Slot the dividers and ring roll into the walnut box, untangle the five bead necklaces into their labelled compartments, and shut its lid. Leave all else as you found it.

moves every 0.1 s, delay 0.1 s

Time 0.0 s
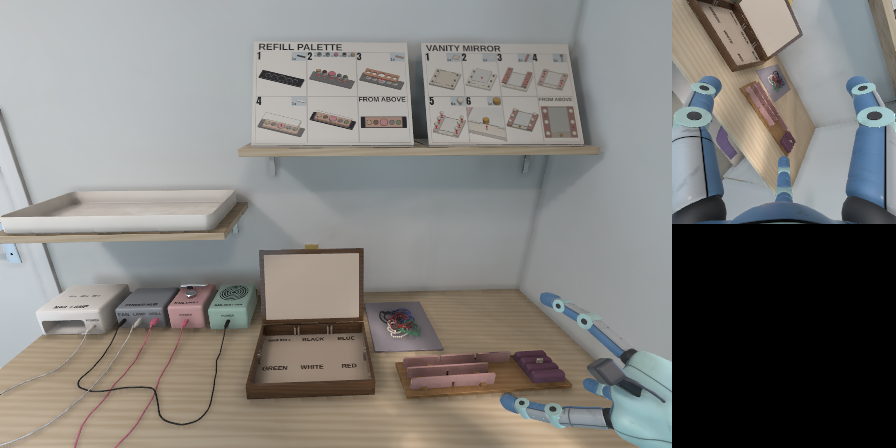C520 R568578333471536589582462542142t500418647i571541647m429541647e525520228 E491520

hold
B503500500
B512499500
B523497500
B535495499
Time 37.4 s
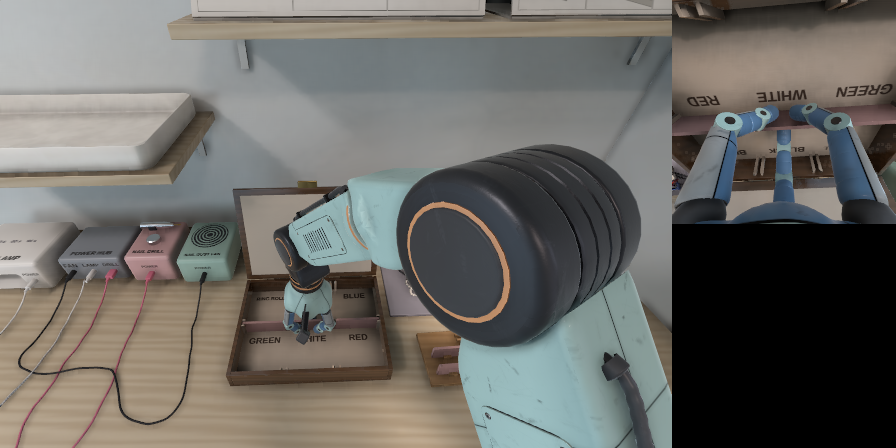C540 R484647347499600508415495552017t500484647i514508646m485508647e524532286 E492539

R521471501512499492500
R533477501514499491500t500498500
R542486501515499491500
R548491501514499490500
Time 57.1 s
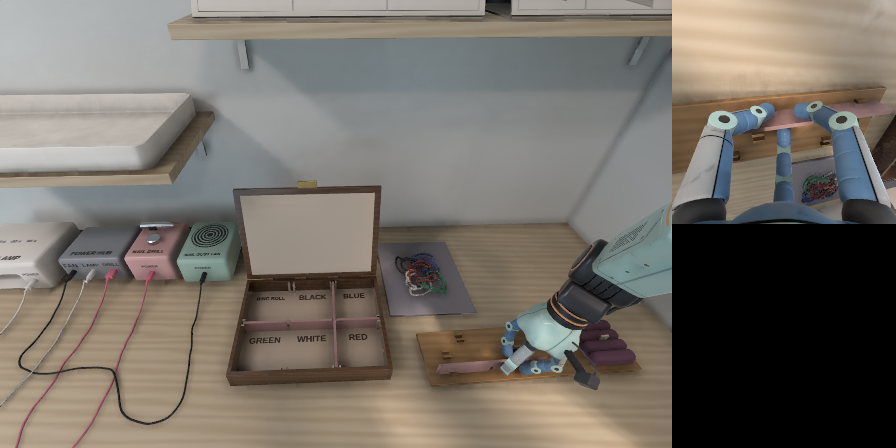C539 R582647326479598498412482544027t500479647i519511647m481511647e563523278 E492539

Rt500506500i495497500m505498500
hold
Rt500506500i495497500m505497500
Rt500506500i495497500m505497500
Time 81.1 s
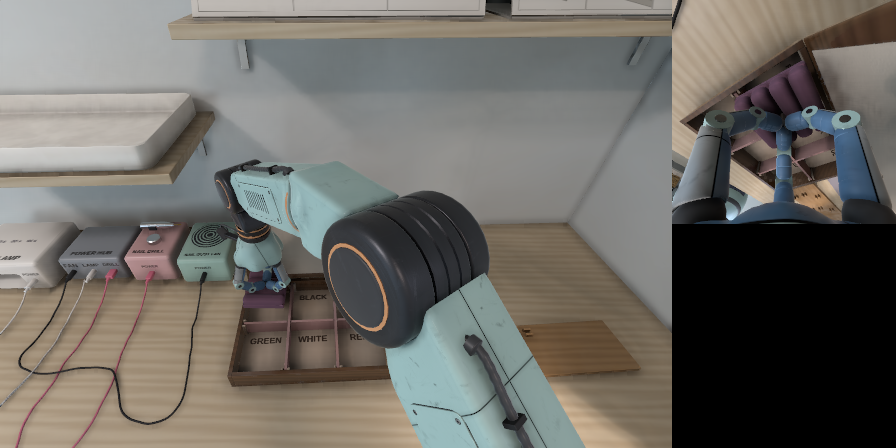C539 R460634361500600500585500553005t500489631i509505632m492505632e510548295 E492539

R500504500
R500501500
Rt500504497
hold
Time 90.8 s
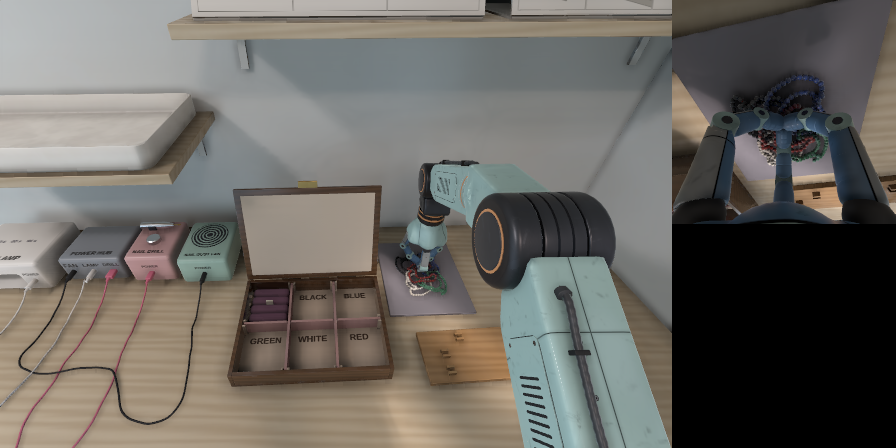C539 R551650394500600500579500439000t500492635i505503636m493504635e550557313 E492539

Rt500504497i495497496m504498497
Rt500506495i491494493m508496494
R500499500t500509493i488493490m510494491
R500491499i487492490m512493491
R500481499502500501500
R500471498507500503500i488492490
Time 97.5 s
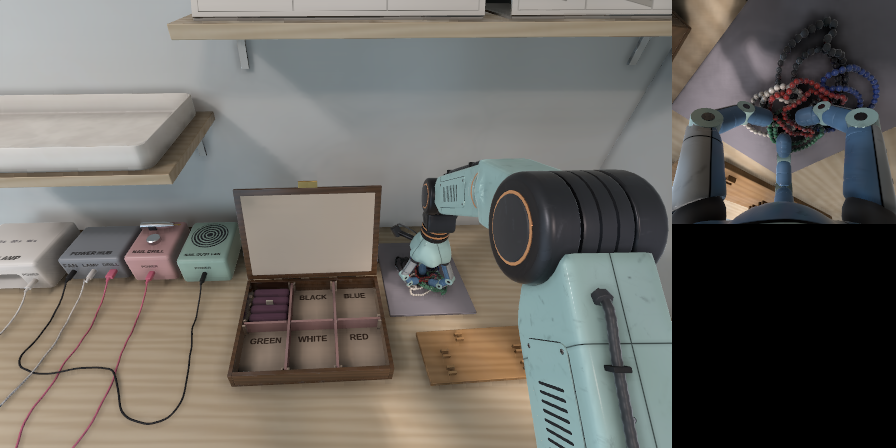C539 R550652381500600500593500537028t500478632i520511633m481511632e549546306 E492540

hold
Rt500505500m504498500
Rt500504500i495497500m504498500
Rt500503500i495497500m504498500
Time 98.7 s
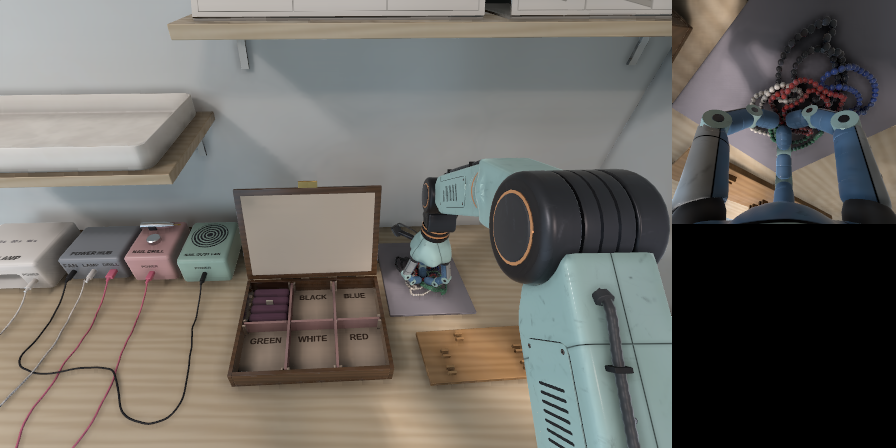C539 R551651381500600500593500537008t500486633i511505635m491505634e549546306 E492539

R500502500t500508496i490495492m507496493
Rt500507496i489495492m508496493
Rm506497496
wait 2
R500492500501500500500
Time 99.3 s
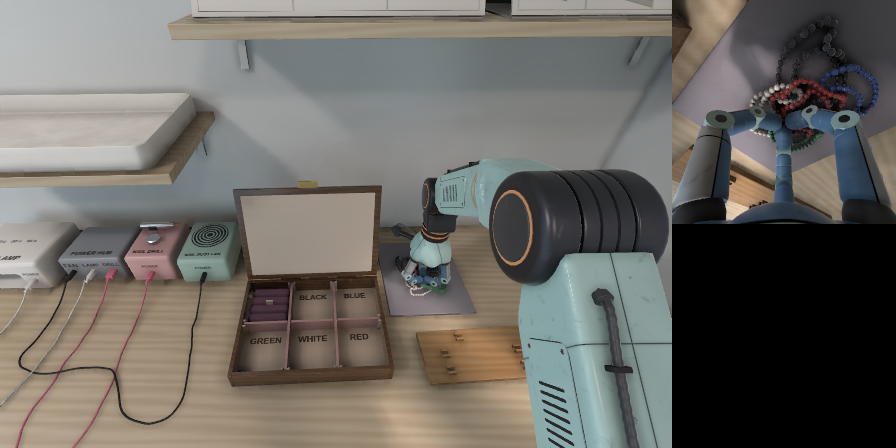C539 R551652381500600500593500537004t500489632i510505634m493504631e549546306 E492539

R500481500502500501500
R500469498507500503500
R499462497512500505500
R498460496515500506500
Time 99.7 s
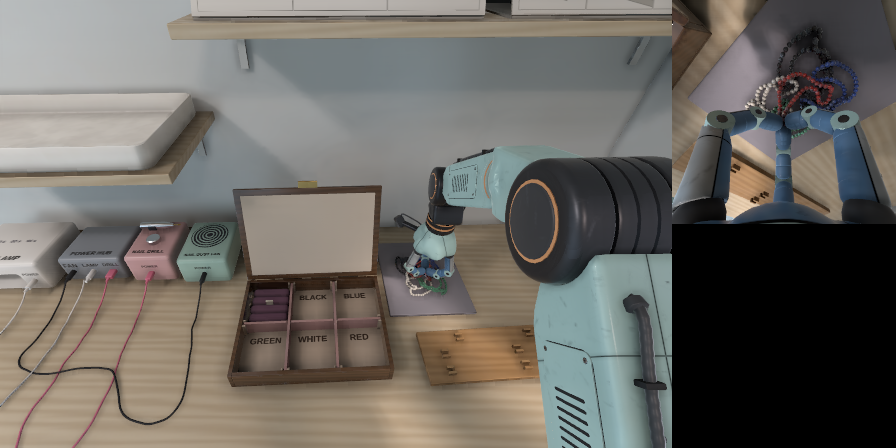C540 R550642380497600508593500537003t500489632i509505634m493504631e549541301 E492540

R498460496516500506500
R499460497516500506500
R499460497516500506500
R499460496516500506500
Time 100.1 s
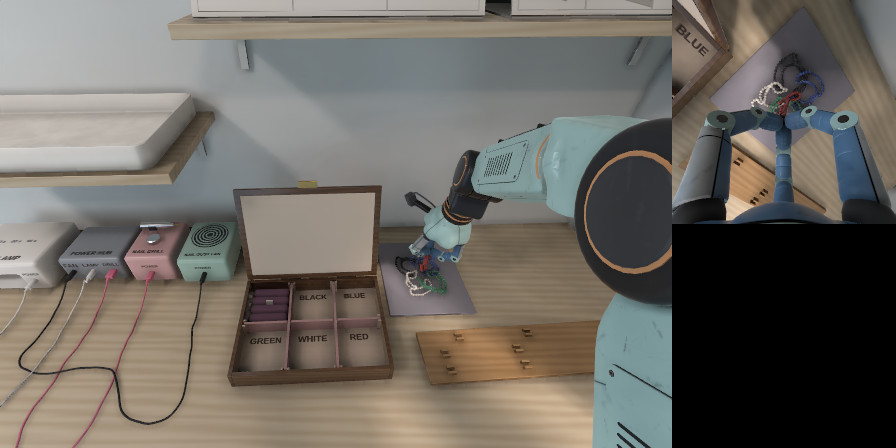C539 R549624380488594531593499537003t500489632i509505634m493504631e550527285 E492539

R499461496516500506500
R498463496516500506500t500505497
R499467497514500506500i491495493
R499475498510500504500
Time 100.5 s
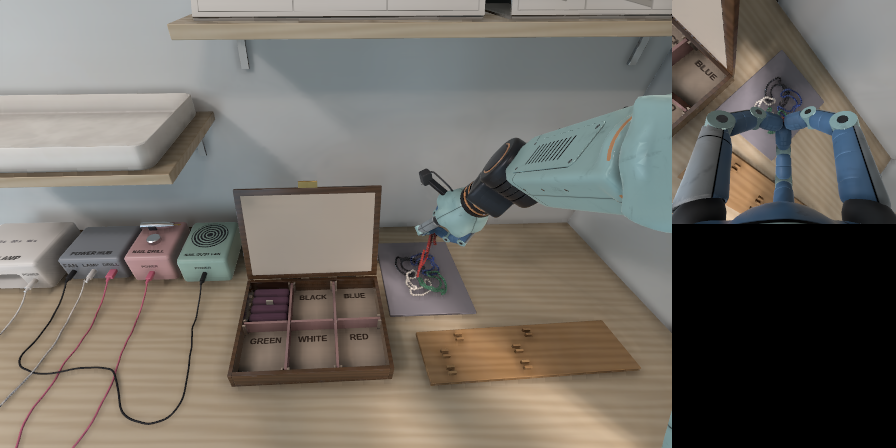C539 R548607378480582553593498537002t500490632i508504633m493504631e550518270 E492540

R499482499507500503500
R500488500505500502500
R500491500504500502500
hold
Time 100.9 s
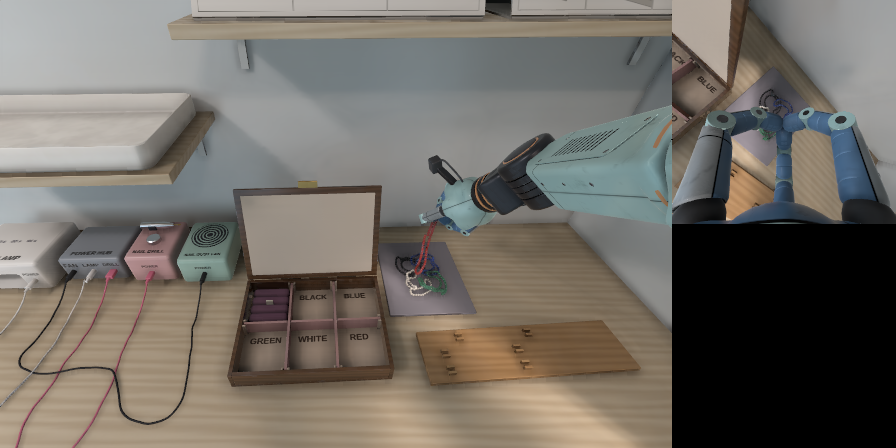C539 R548599378477575561593498537001t500490632i506504632m494504631e549515263 E492540

R500499500501499500500
R500500500
R500500500500500500500
hold
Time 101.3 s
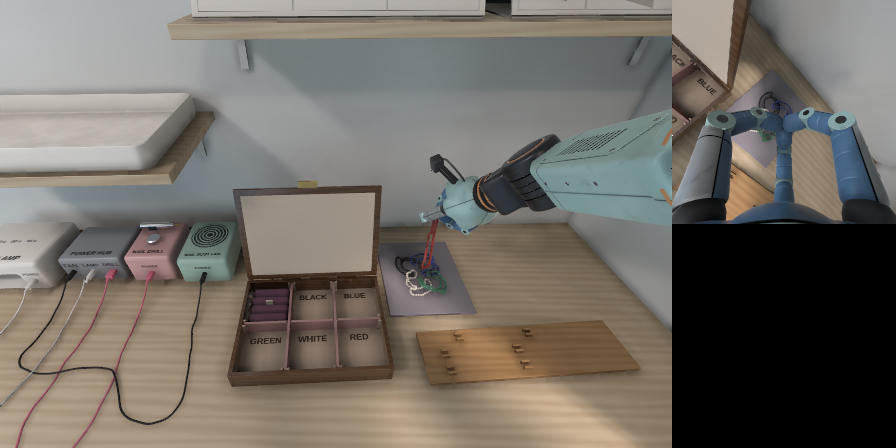C539 R548599378476574562593498537001t500490632i506504632m494504631e549515262 E492540

Rm505497496
hold
hold
hold
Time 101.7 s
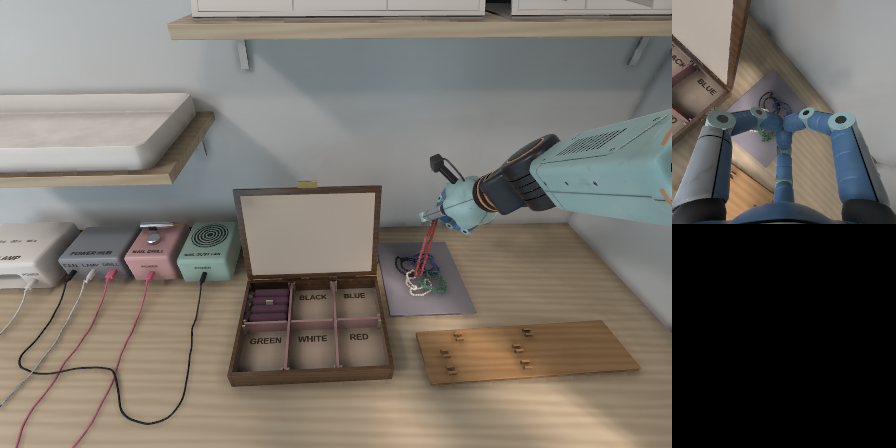C539 R548599378476574562593499537001t500490632i506504632m494504631e549515262 E492539

hold
hold
hold
hold
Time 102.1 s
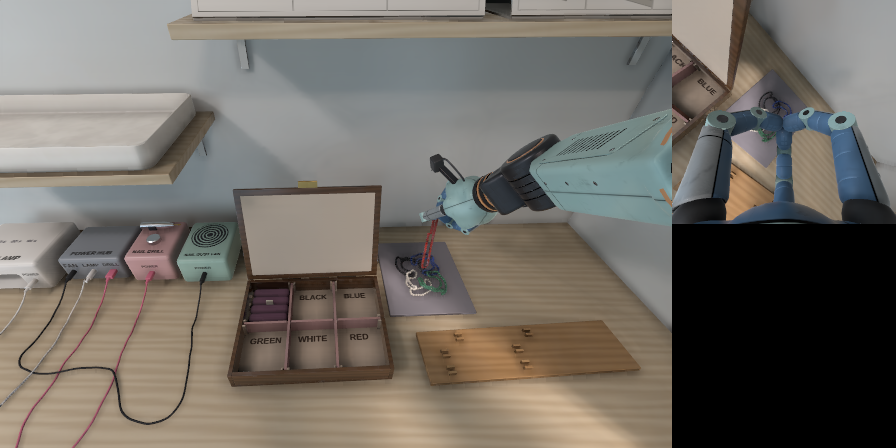C539 R548599378476574562593499537001t500490632i506504632m494504631e549515262 E492539

hold
hold
hold
hold
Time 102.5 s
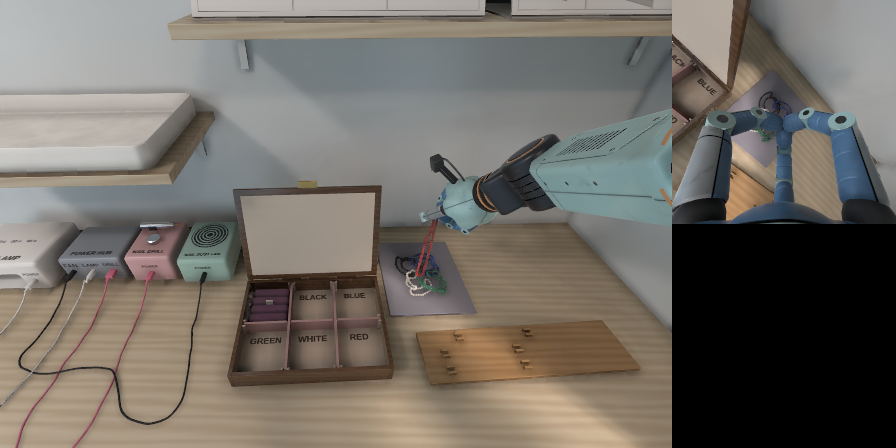C539 R548599378476574562593499537001t500490632i506504632m494504631e549515262 E492539

hold
hold
hold
hold
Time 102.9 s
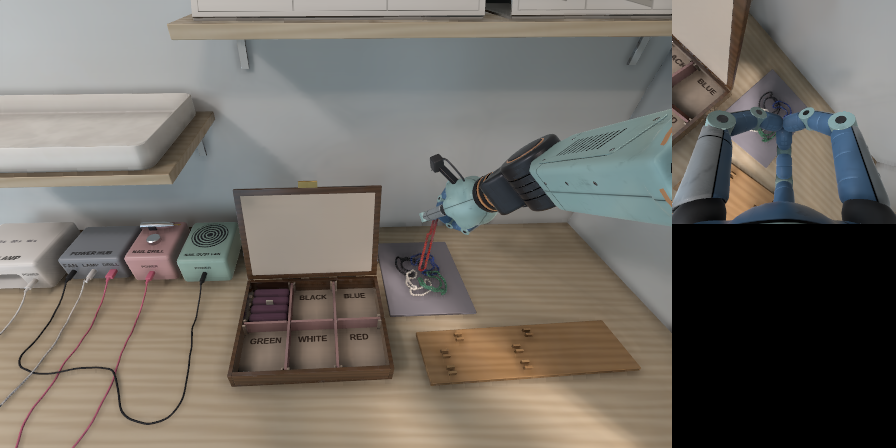C539 R548599378476574562593499537001t500490632i506504632m494504631e549515262 E492539

hold
hold
hold
hold
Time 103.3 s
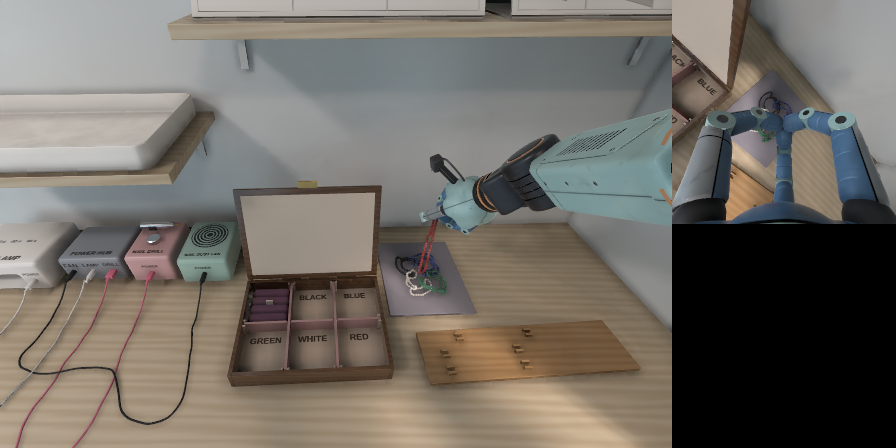C539 R548599378476574562593499537001t500490632i506504632m494504631e549515262 E492539

hold
hold
hold
hold
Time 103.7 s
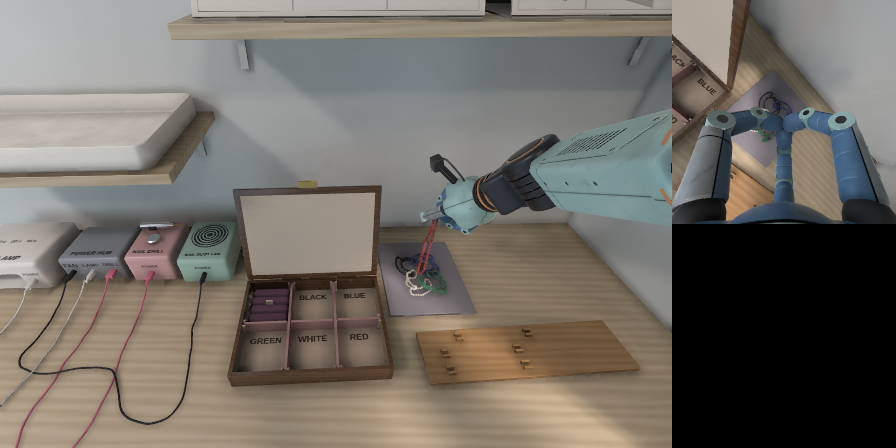C539 R548599378476574562593499537001t500490632i506504632m494504631e549515262 E492539

hold
hold
hold
hold
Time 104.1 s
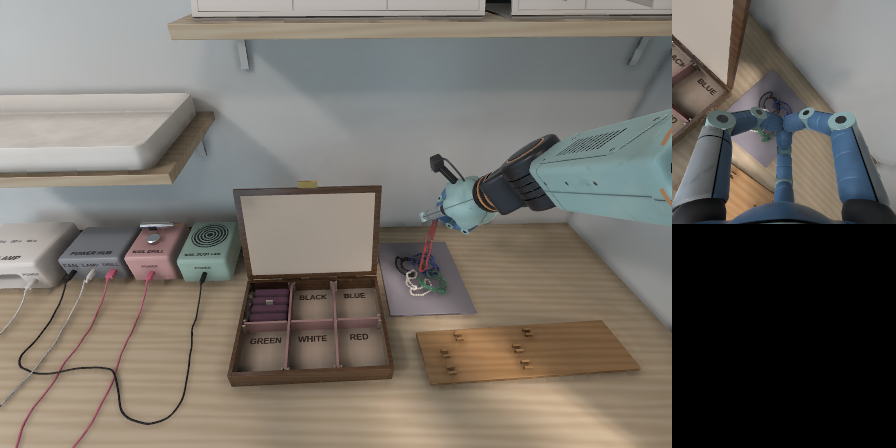C539 R548599378476574562593499537001t500490632i506504632m494504631e549515262 E492539

hold
hold
hold
hold
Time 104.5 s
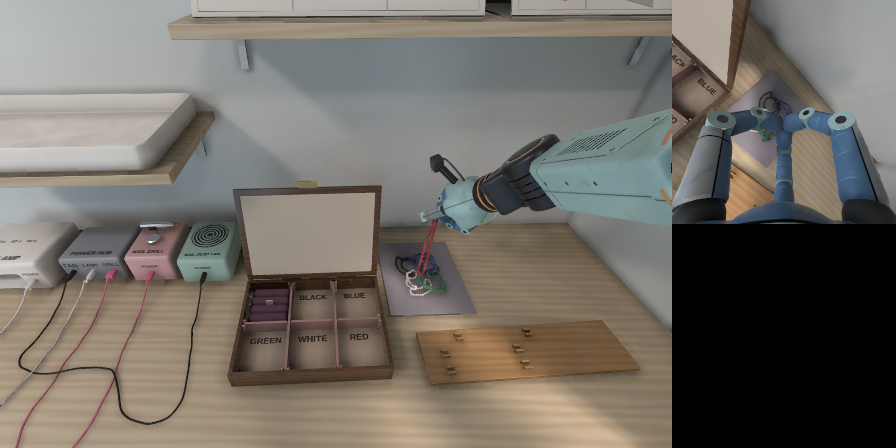C539 R548599378476574562593499537001t500490632i506504632m494504631e549515262 E492539

R493500493498501501500
R485499485495502502500
R477498477493503504500
R472498471491504505500
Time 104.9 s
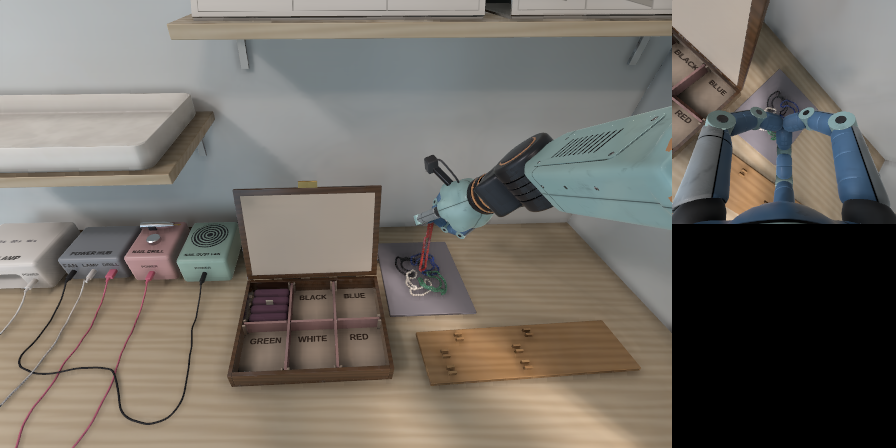C539 R544598374476577559594502535001t500490632i506504632m494504631e549514260 E492539

R469498469490504505500
R468498467489504505500
R468498467489505505500
R468498467489505506500
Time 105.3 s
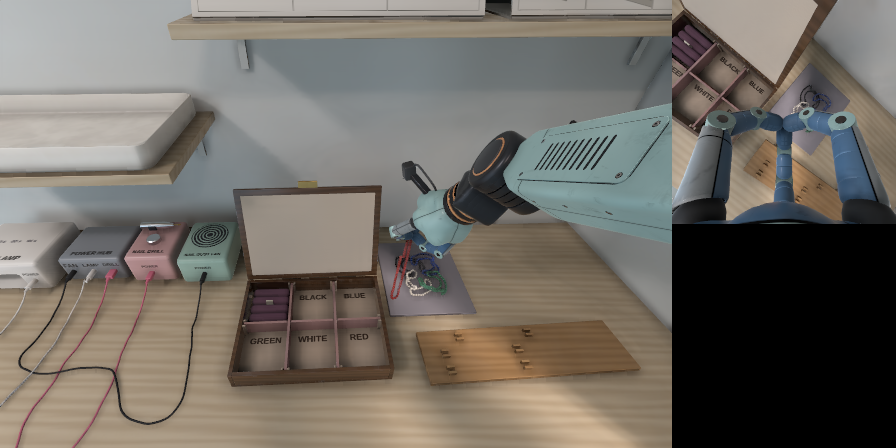C539 R530598359474583549595514527001t500490632i506504632m494504631e547512250 E492540

R468498468489504506500
R468499468489504505500
R468503468489505505500
R471510471489505505500
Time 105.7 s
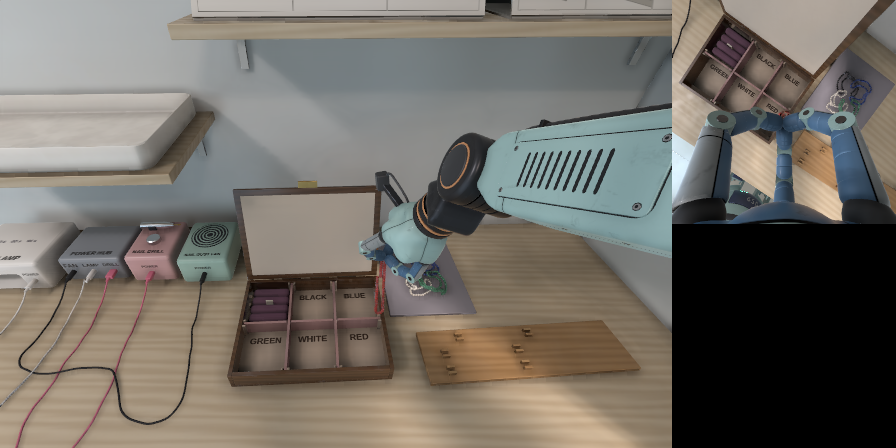C539 R516598345471588538595525517001t500490632i506504632m494504631e548510243 E492540

R482522482490505502500
R492535494492504499500
R497540501494504498500
R499541501494504497500
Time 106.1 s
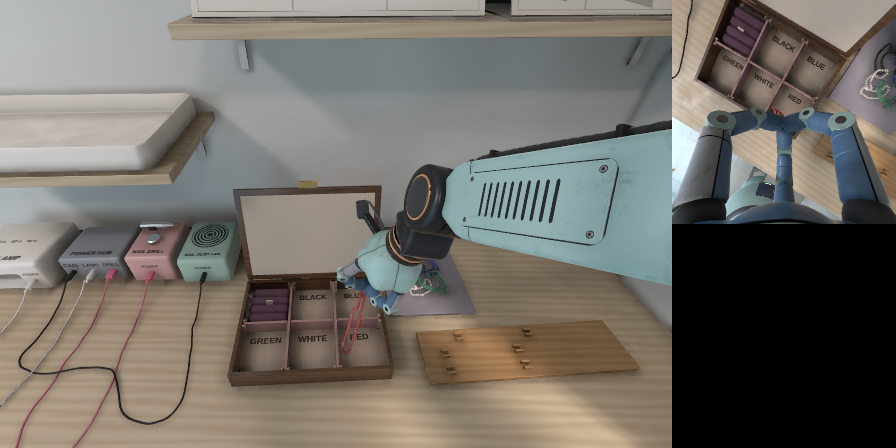C539 R509610338472592528596528506001t500490632i506504632m494504631e548511246 E492539

R500539501495504497500
R500539502495505497500
R499540502495505497500
R499540501496504497500
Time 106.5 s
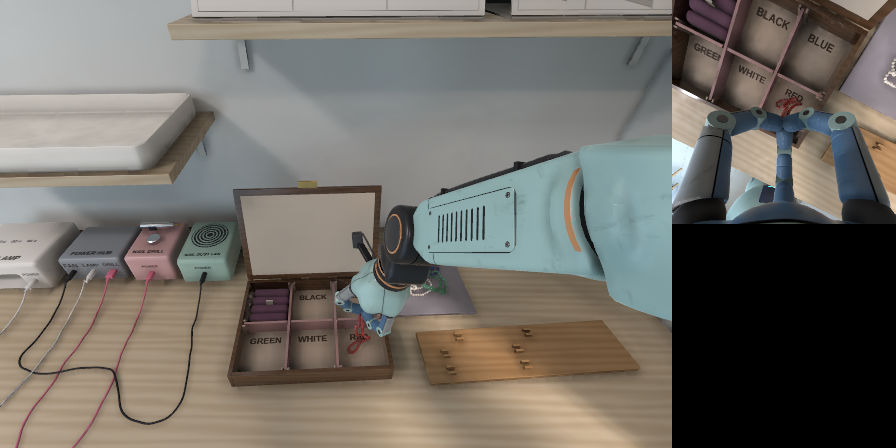C539 R509627339478595522597523497001t500490632i506504632m494504631e545514259 E492539

R500538501496504497500
R500536501496504497500
R500529501496503498500
R500520501498502499500
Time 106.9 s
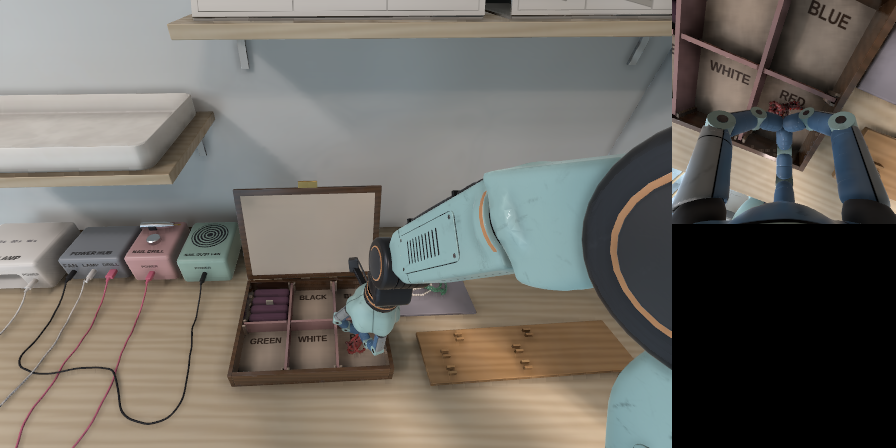C539 R509644339483597516598518490001t500490632i506504632m494504631e540519272 E492539

R500514501499502499500
R500510500499501499500i493496495
R500505500t500502498i496498496m502498498
Rt500498500i503502499m497501500
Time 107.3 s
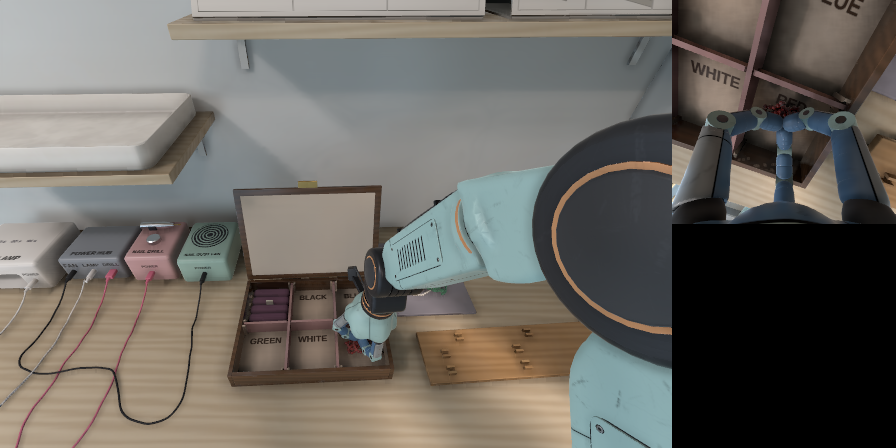C539 R509650339485598514598517488001t500490632i506504632m494504631e538523277 E492539

Rt500495501i507504500m493504502
R500500500t500494501i507504501m492504502
hold
Rt500498500m498501500
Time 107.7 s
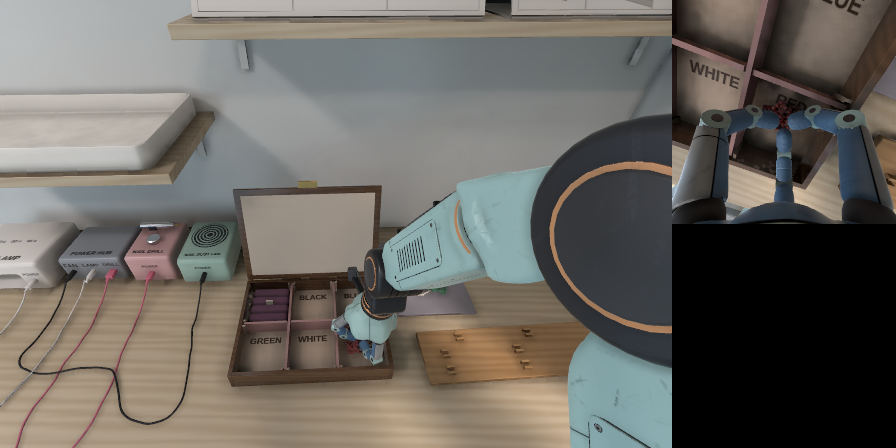C539 R509650339485598515598517488014t500485633i513507632m487507632e538523277 E492539

Ri501500500
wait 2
R501491500501500501500t500501500
R503480502502500503500t500496500i504503500m495503500
R512472508504500505500
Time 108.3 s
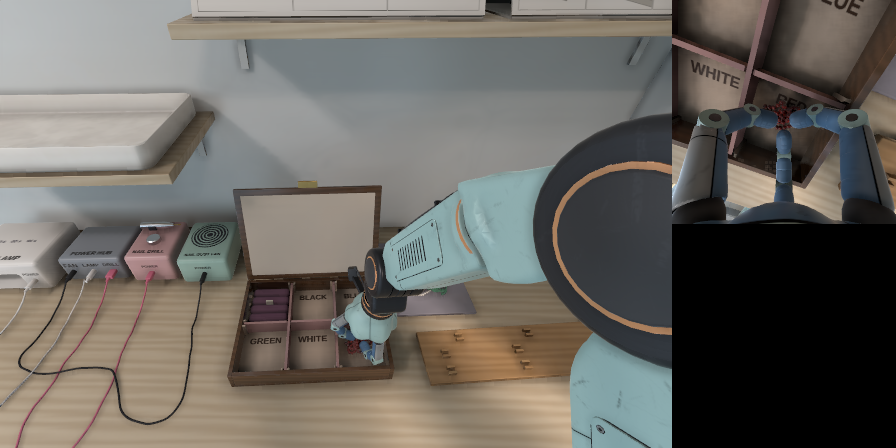C540 R509648339484598515598518488016t500484633i514508633m486508632e539522276 E492540

R523471515506500506500t500496500
R533479522507500507500
R539489528507500507500
R541494530506501506500
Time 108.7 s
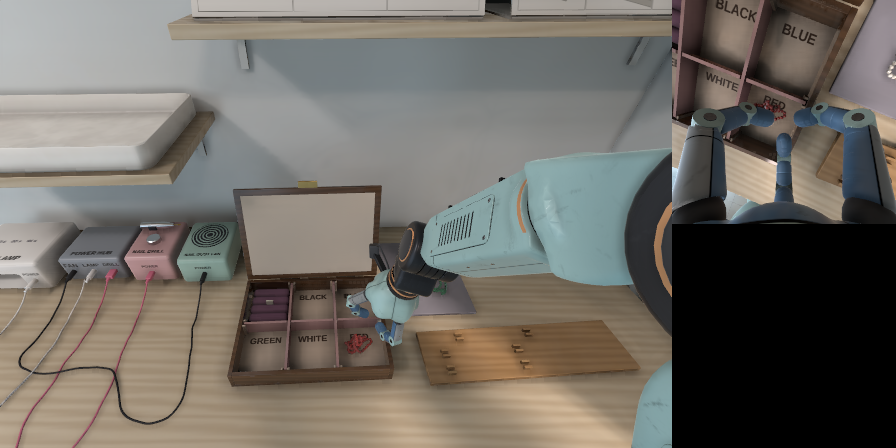C539 R518637346476594523596527490026t500479633i518511633m482511632e544518270 E492539

R542496530504500503500
R541496529501500500500
R541497530498500497500
R540499531494500494500
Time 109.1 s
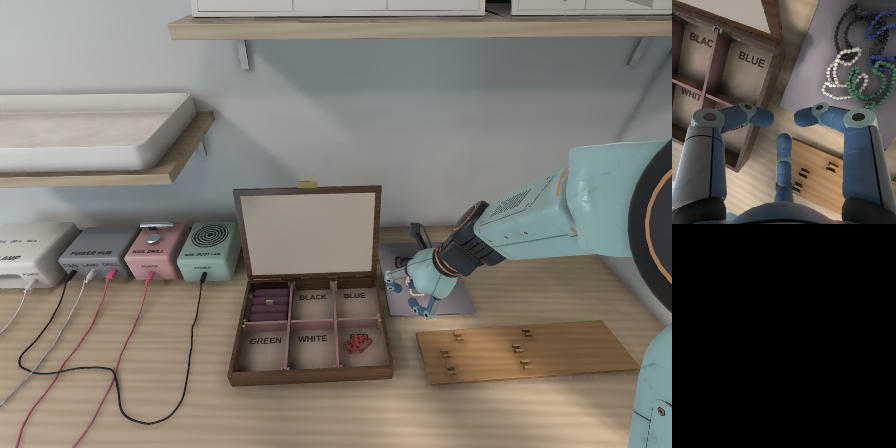C539 R536634359470591528594533491026t500479633i518511633m481511632e549521276 E492539

R541500531491500491500
R540501531490500488500
R539501530489500487500
R530504524490501488500
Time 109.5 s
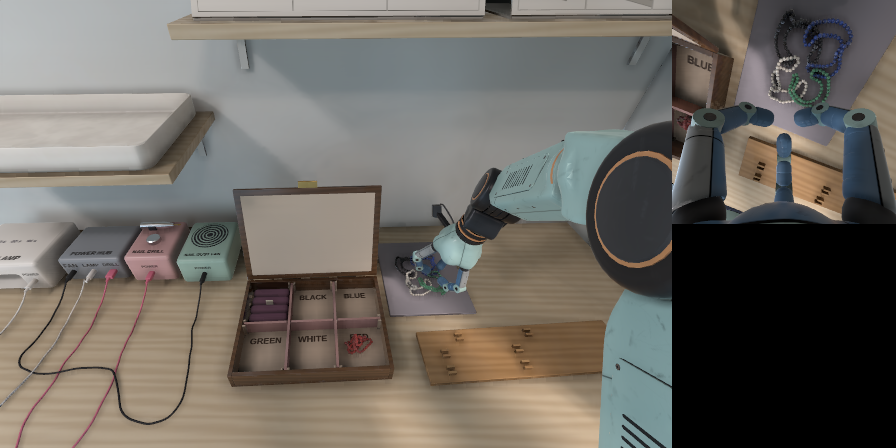C539 R554634372481597516597521488026t500479633i518511633m481511632e554529288 E492540

R519507515491501489500
R507507507494500492500
R502507503496500495500
R500505501497500497500
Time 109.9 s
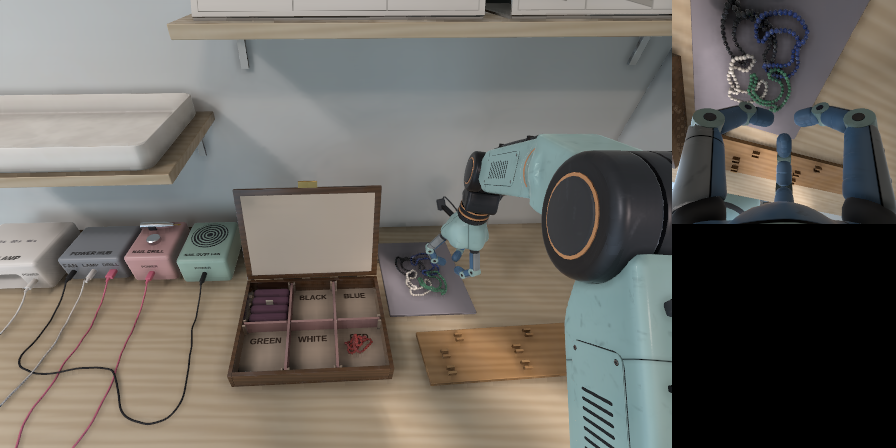C539 R564637379496600503599504486026t500479633i518511633m481511632e555539299 E492539

R499504501498500498500
hold
hold
hold
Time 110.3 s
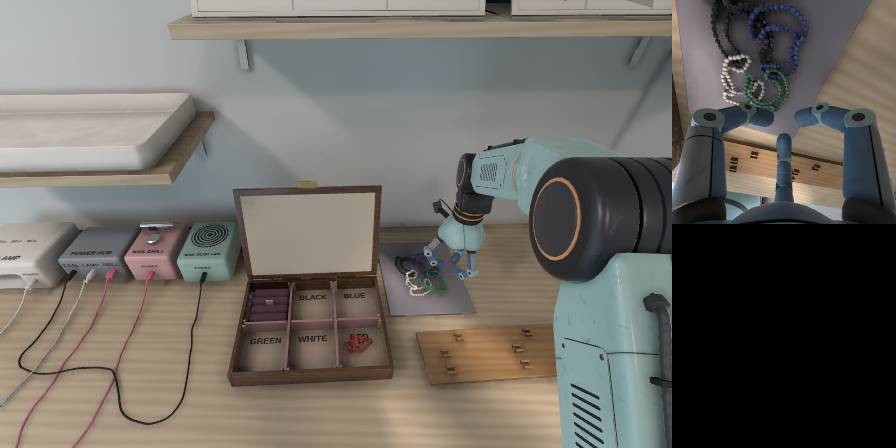C539 R564638379500600500599500486026t500479633i518511633m481511632e555541301 E492540

hold
hold
R501509500t500496500i503502500m497501500
R501518500
R501524501t500497500i503501500m498501500
